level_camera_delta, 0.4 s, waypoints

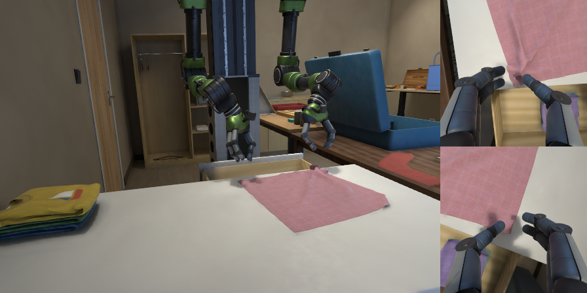R 69 253 887, 13 88 -47, -73 -23 -64, 28, tips 0 -23 145, 12 23 147, -12 22 147. L 345 247 968, 9 93 -36, -100 8 -3, 28, tips 0 23 146, 12 -22 147, -12 -22 147. Base. Camera 1149, -1 24 97, 100 4 0

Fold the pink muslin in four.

R541480404502458524499t500499500i500500500m500500500 L536486422503555477499t500500500i500500500m500500500 B500500500
